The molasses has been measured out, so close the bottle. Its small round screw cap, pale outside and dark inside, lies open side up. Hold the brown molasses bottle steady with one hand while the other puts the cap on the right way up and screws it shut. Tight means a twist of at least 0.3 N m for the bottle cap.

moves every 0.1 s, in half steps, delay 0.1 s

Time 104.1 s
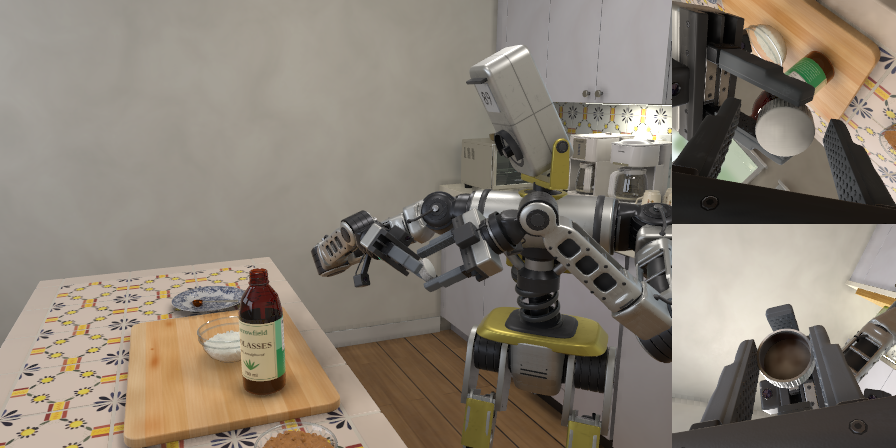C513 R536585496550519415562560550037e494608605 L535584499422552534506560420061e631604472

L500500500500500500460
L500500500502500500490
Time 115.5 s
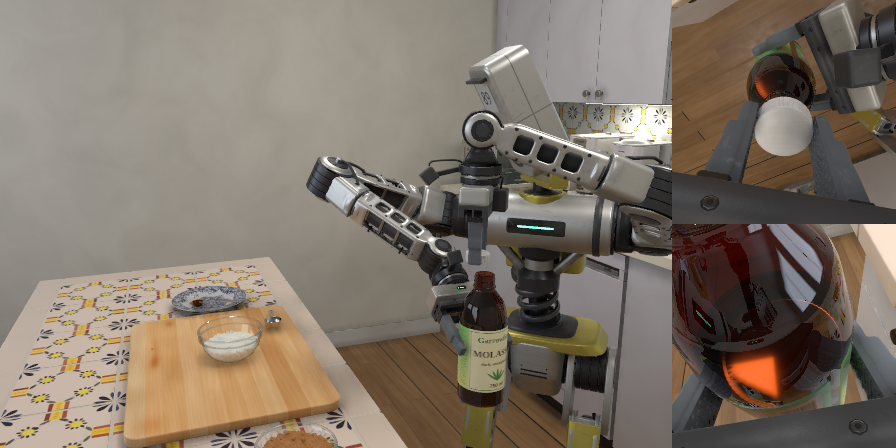C513 R560615483525551418404500472079e495552565 L557577488499600500540500592038e624548477

L506516499e513496497
R500494502 L500508502e504492501
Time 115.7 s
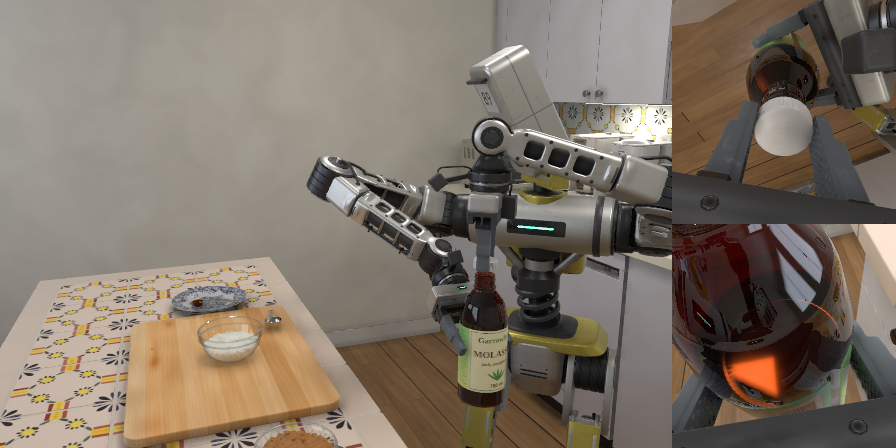C513 R560615483524551418404500472079e495552565 L559580487498600500540500592038e628548476

L500504502e504492501
L502502500
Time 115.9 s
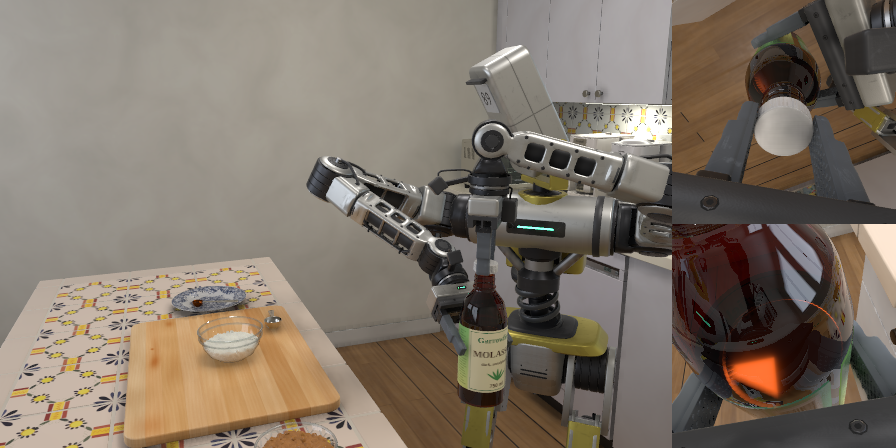C513 R560615483525551418404500472079e495552565 L559581487499600500540500592038e628547476

hold
hold
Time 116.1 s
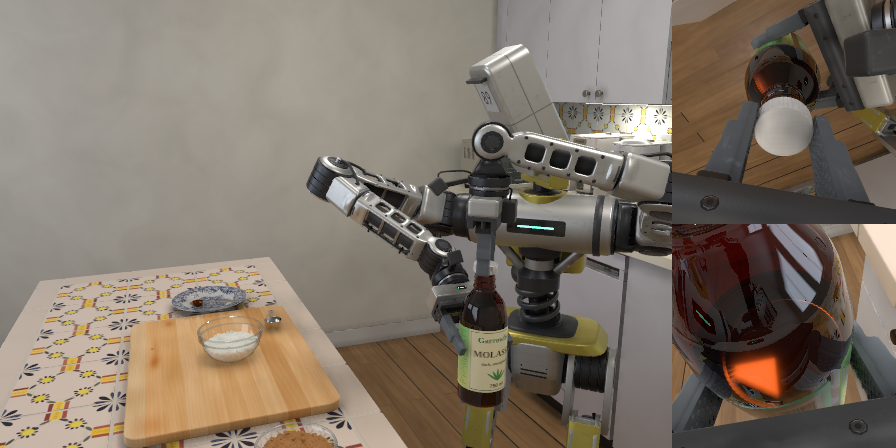C513 R560615483525551418404500472079e495552565 L559581487499600500540500592038e628546476

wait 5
L500500502
L500502502
L500504502e503490505
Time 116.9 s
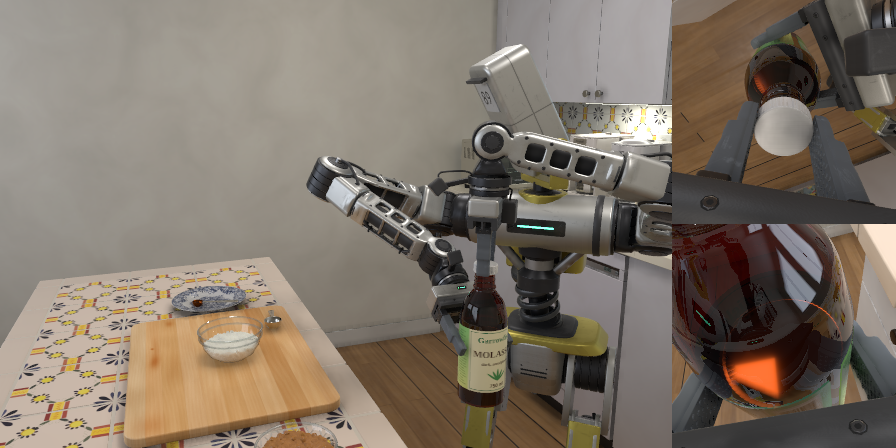C513 R560615483524551418404500472079e495552565 L559582487499600500540500592038e628547476

L500508502e505486505
L500508500e507488504
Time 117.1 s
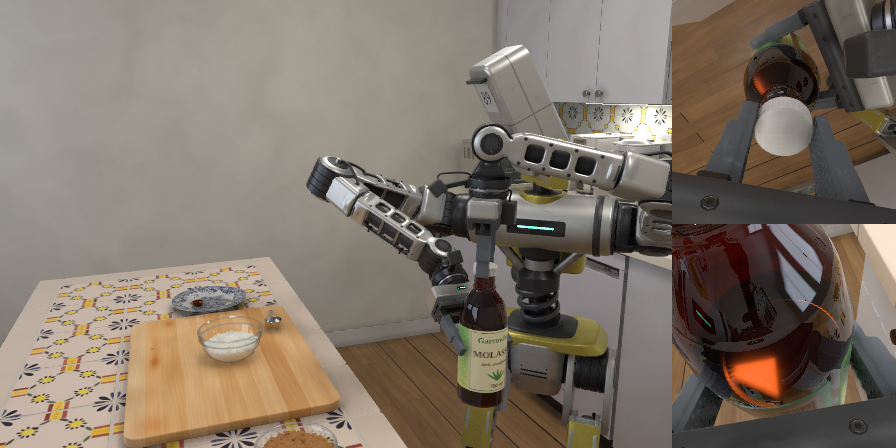C513 R560615483524551418404500472079e495552565 L559582487499600500540500592038e629546476

L500510500e504492503
L500508500e504492503
